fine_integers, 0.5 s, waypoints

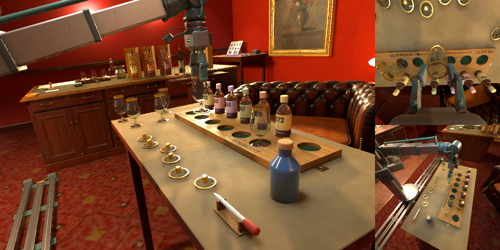R 472 -671 210, 0 1 -100, 80 60 1, 45. Base. Camera -310 -791 309, 93 21 -31, 19 -98 -9
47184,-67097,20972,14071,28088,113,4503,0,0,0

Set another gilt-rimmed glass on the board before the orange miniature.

43736,-78437,17472,13980,28137,-33,3640,32,25,-2
